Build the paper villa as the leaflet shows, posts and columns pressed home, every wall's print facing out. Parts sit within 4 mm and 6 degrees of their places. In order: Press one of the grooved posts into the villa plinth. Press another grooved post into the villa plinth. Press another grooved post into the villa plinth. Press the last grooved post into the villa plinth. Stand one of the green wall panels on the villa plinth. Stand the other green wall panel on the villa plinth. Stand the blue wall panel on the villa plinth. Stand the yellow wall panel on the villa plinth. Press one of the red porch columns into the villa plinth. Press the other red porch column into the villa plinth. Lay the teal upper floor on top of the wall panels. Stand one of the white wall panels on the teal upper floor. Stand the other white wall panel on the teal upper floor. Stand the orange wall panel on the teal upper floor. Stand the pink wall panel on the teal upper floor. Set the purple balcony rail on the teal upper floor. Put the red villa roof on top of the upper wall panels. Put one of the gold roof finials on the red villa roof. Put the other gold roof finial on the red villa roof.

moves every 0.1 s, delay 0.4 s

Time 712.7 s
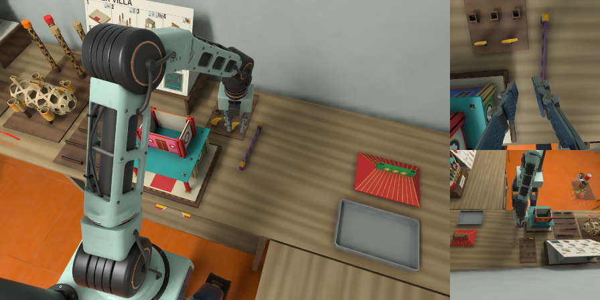C558 R507706396500600507598501479028e464581338

R503516502
R499506501
R499502500
hold
hold
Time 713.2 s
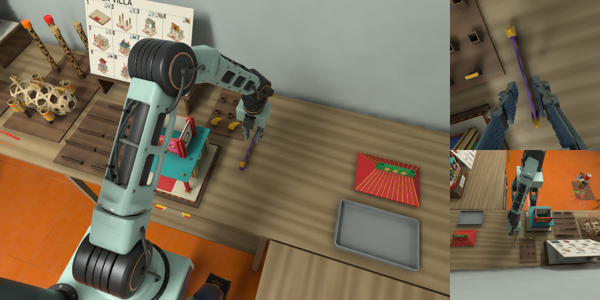C558 R518723399503600509592501462028e472593347

R499507501
R499516501
R500524500
R500526500
R500521500500499500500
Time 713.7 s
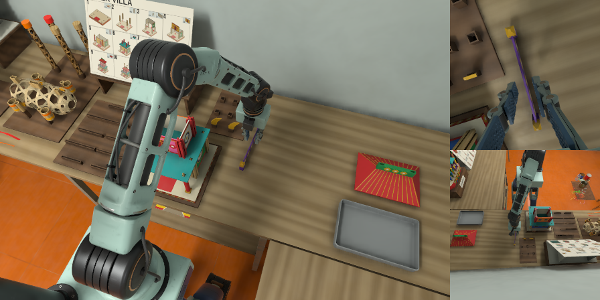C558 R517725400503600510593501462028e472594347

R500514500
R500506500
hold
hold
R500500500500500500472
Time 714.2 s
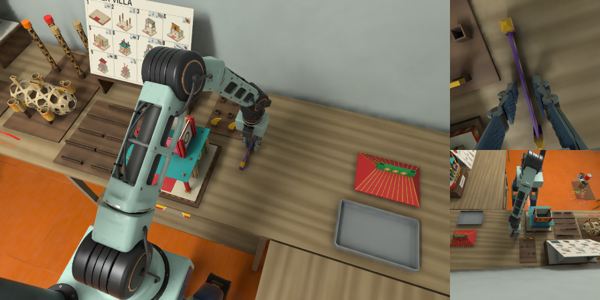C558 R518736400503600509593501463028e475601351

R500500500
hold
hold
hold
hold
R500498500
